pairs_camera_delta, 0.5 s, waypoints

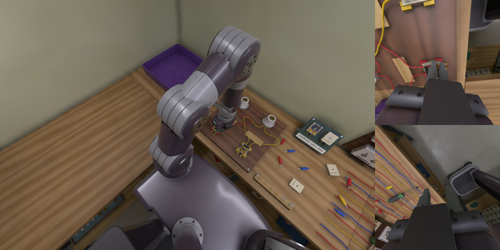R 546 511 370, 0 49 87, -95 28 -16, 40. L 165 22 784, 0 48 88, -91 37 -20, 8. Base. Camera 742, 0 -48 -88

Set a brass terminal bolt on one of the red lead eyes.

L: position x=-1 y=+2 z=+7 rotation rx=+0.0 ry=+0.2 rz=+0.4 grip=-2 | base forward=+0 left=+0 turn_left=+0.0
